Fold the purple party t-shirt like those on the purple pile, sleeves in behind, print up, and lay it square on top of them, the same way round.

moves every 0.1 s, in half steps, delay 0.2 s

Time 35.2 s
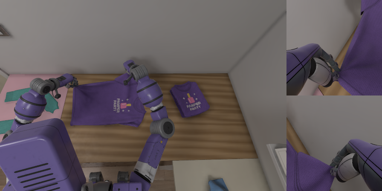C563 R481685387499597524451479584000t515547621i521560626m504557625r488552622e525672294 L391701371500598517448515416000t517453621i523442625m505446624r488448622e346686282

Ri499477490 Li500521491
hold
hold
hold
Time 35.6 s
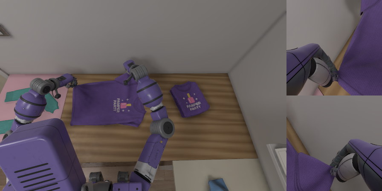C563 R481685387499597524451479584000t515547621i521560626m504557625r488552622e525672294 L391701371500599517448515416000t515453621i516441625m504446624r488448622e346686282

hold
hold
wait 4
R501486498503500500500 L500490503503500500500
R500472497506502499500 L500478507507498500500
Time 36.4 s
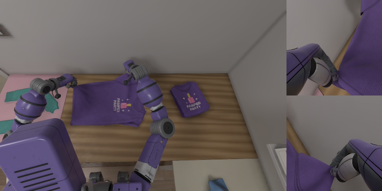C563 R481685387499597524451479584000t515547621i520560626m504557625r488552622e525672294 L391701371500599517448515416000t516453621i517441625m504446624r488448622e346686282

R500462497509502502500 L500468510510498500500
R500456497510502503500 L501462511511496499500
R501446496512502501500 L501454511514496498500
R501440496513502500500 L500450513516496499500
